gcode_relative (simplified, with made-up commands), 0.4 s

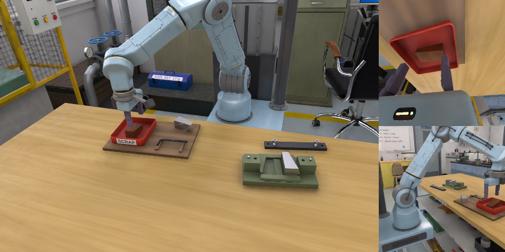R 494 -249 84, 1 0 -100, 100 6 1, 72. Camera 1150 225 549, -78 -32 -53, -34 94 -7

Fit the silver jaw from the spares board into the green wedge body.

G91 G1 X-44.1 Y86.8 Z5.7 A0.1 B0.5 C-9.6 S36.0
